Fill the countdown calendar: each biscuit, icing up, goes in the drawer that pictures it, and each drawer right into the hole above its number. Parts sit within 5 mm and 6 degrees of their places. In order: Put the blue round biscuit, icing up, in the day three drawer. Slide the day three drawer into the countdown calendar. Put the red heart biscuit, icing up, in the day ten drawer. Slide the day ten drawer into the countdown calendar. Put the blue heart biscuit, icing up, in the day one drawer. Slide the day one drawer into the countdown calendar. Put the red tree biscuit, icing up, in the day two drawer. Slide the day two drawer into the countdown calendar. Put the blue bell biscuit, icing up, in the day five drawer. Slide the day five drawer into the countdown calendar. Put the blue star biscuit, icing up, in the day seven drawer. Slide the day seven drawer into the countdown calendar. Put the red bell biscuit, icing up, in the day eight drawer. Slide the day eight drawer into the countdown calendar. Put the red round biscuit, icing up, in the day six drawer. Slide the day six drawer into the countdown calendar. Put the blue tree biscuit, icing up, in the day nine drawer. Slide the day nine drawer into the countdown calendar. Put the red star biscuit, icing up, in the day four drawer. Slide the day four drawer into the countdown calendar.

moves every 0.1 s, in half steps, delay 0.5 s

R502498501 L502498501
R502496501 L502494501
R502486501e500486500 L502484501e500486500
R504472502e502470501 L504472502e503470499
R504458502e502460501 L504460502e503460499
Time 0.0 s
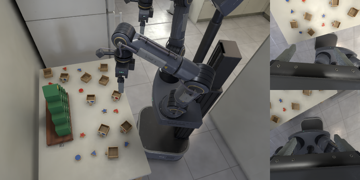C553 R511650465500600500507500600110e568623510 L490656380500600500507500600110e561625362

R504450500e498458499 L504450500e497458501
R503446499e497456497 L502444501e496456500
R502452501e498456499 L502452501e497456501
R502456501e500458500 L502456501e500458500
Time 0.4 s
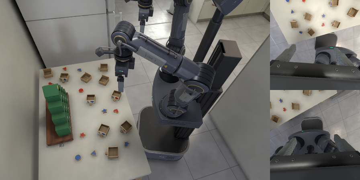C553 R511649465500600500507500600110e567622510 L490655380500600500507500600110e560624362

R502456501e500458500 L502456501e500458500
R504458502e500458500 L503458499e500458500
R504462502e502460501 L502460501e502460501
R502458501e500460500 L504458502e500460500
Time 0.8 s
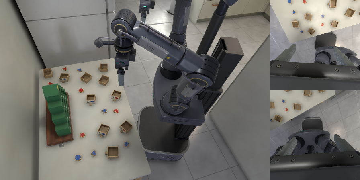C553 R511637465500600500507500600110e567612509 L490643380500600500507500600110e560615362

R502458501e500460500 L504458502e500460500
R502458501e500458500 L502458501e500458500
R504460502e501458503 L502460501e500458500
R504468502e503460503 L502468501e504460500
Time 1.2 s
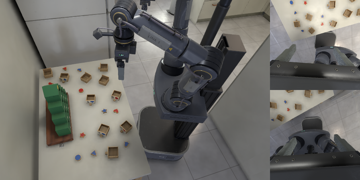C553 R511628465500600500507500600110e567603509 L490634380500600500507500600110e560606362

R502478501e505466504 L504478502e505466498
L504490502
hold
hold
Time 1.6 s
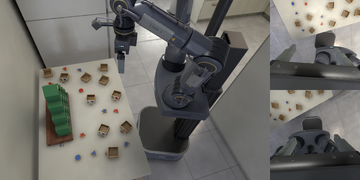C553 R511619465500600500507500600110e567594509 L490625380500600500507500600110e560597362

hold
hold
B500500501
B502500507
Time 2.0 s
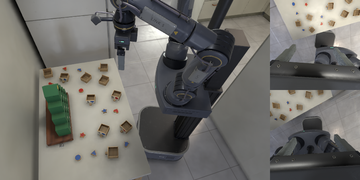C553 R511616465500600500507500600110e568588510 L490622380500600500507500600110e561590362

B505500518
B508500529
B511499539
B514499549
B516500557
B518500564
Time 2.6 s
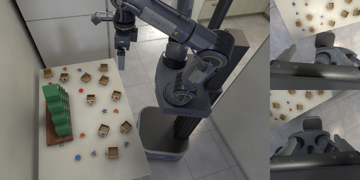C553 R511616465500600500507500600110e567588510 L490622380500600500506500600110e561591362

B520500571
B522500576
B522500577
B522500578
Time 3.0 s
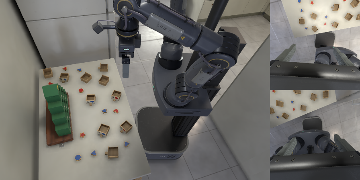C553 R504616457500600500495500600110e554588508 L493622370500600500495500600110e565591360

B522500579
B521500577
B520500571
B519500566
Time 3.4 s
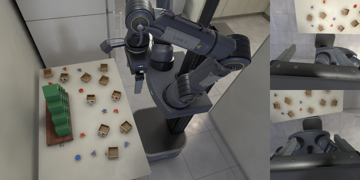C553 R495616442500600500477500597110e532588500 L500622355500600500477500597110e574591358

B517500560
B514500552
B512500543
B509500532
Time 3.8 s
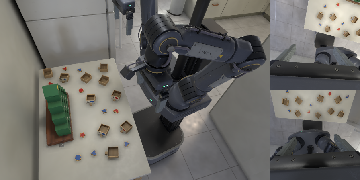C553 R486616418500600500452500588110e510588486 L514622335500600500452500588110e584591358

B506499522
B503499511
hold
hold
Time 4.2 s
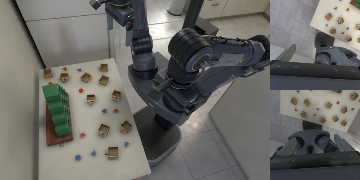C553 R484616401500600500437500578110e495588472 L527622325500600500437500578110e591591360

hold
hold
hold
hold
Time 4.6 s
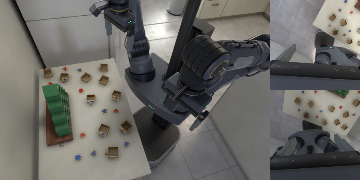C553 R485616394500600500432500573110e490588466 L532622321500600500432500573110e594591361

R498508510 L497508507499508502460
R491520520 L488522512498516504460
R481540538 L478544521496530505460
R473558552 L466564529495544507500
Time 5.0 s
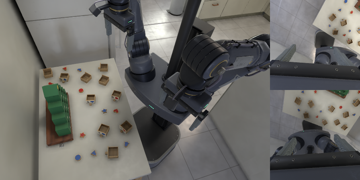C553 R485616395500600500432500573110e490588466 L532622321500600500432500573110e594591361

R468574564 L457580538493558510460
R463584571 L451588542494564513467
R461586575 L450592544496566514500
R462588573 L449596543499568513500
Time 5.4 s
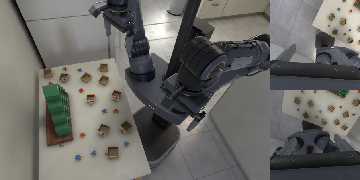C553 R484618396500600500432500573110e490588469 L531624322499600500436499577110e595591362

R462588573 L450596544501568513500
R462588573 L450596546503568514500
R462584573e506536561 L450592546503566514500
R462586573e508538558 L450594546505568513500
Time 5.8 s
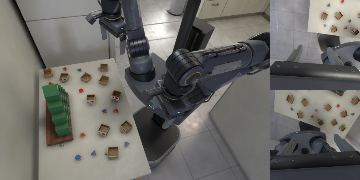C553 R477634409500600500432500573110e487593484 L522641329492600497471500596070e597591364

R462588573e514536552 L451596547505568513500
R463584571e520530544 L454594545508566512500
R465578565e520524535 L454594545509568510500
R471564553e516518524 L455594544511566509500
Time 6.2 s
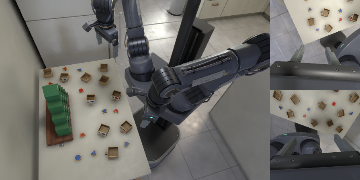C553 R468653425500600500432500573110e488600500 L511662339483598505522499598060e594591361

R481544538 L457594544512566507500
R490528524 L458594547512568507500
R495512511 L462584542510562507500
L470572535509550504500
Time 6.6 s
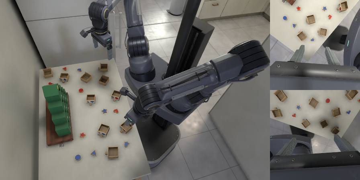C553 R459673441500600500432500573110e491608512 L500683349480596519567500574060e581592352

L482548522506534502500
R504498502 L490528513504522502500
L497512507
hold
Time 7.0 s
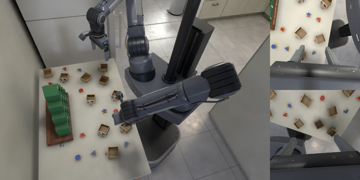C553 R455684450500600500432500573110e494610516 L490704359489593536595499532060e559602337

L504498500500500500500
hold
L502498501
hold
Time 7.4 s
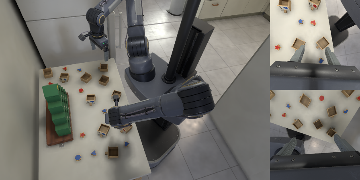C553 R454684450500600500432500573110e494611516 L485716364499591542600500503060e546613330

R504498500
L504498502
hold
hold
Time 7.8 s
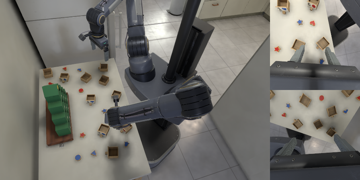C553 R454684450500600500432500573110e494611516 L485716365499590543600500502060e545613330

hold
L491502490497498501484
L476510479494494499500
L453520462487488499500
R502498501 L434528447483482499500
L413534434479478498500
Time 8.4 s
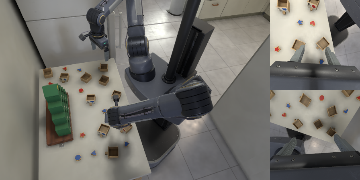C553 R454684450500600500432500573110e494611516 L485716365499590543600500502060e545613330

L404538425476476496500
L400542424474476495500
L401542422474474495500
L404540424474476495500
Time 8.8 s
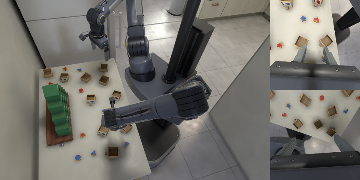C553 R454684450500600500432500573110e494610516 L479718360498592538600500507044e541615330

L407542427475476493500
L424542439479480493500
L444542454485486495500
L469532471490492498500
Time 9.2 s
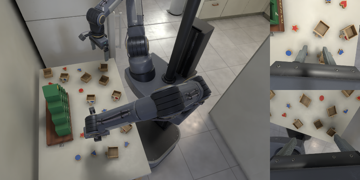C553 R454684450500600500432500573110e494611516 L459727345496598522597499524044e525624335

L488522488496496500500
hold
hold
hold
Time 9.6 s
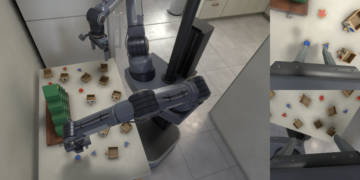C553 R454684450500600500432500573110e494611516 L439736330499600505592499540044e509642342

L502500501
L502500501500500500495
L503506499
L503516499
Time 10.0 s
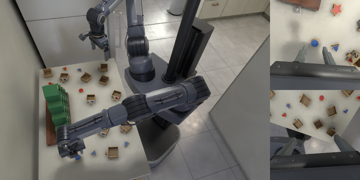C553 R454684450500600500432500573110e494611516 L435741326500600500590500544044e504651344

L503530499
L503538499
L503538499
L503532499
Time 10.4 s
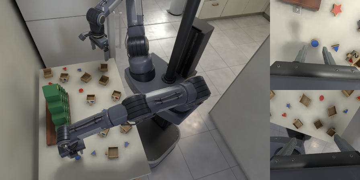C553 R454684450500600500432500573110e494611516 L435742326500600500590500544043e504651344

L503524499
L503514499
hold
L502500501
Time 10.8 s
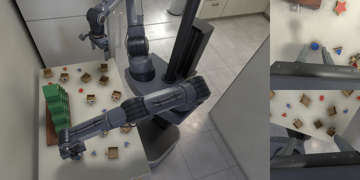C553 R454684450500600500432500573110e494611516 L435749326500600500590500544039e503656344

L502498501500500500484
hold
hold
hold
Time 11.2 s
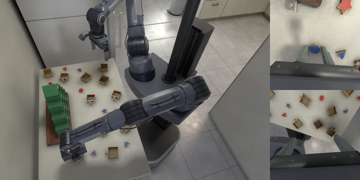C553 R454684450500600500432500573110e494611516 L435754326500600500590500544039e503660344

hold
hold
hold
hold
hold
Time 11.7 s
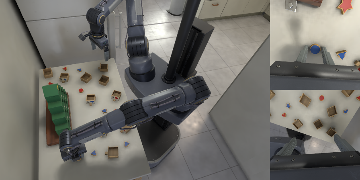C553 R454684450500600500432500573110e494611516 L435754326500600500590500544035e502660344

hold
L504498500
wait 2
L503500499
hold
L503498499
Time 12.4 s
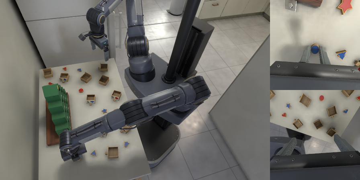C553 R454684450500600500432500573110e494611516 L435753326500600500590500544024e502660344

L503490499
L503480499
L502460501
L505448504500498500500
L515442515500490500500
L528446532500482500500
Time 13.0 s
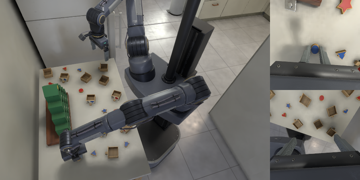C553 R454684450500600500432500573110e494611516 L435753326500600500590500544024e503660344

L542462555500470500500
L557478575500456500500
L569490591500446500500
L575496598500444500500
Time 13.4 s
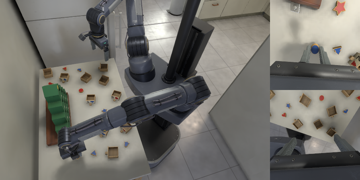C553 R454684450500600500432500573110e494611516 L435745326500600500589500545024e504654344

L575502598501444498500
L571504592501446498500
L561510576500456500500
L542514553500468500500e498482545
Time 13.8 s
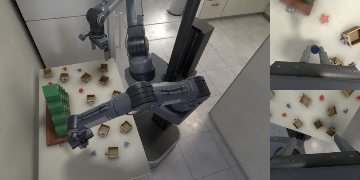C553 R454684450500600500432500573110e494611516 L445738339500600500574500567024e508636347

L526516531503482499500e493498527
L514514513503492499500e493504512
L506508502e495506502
Le498504499
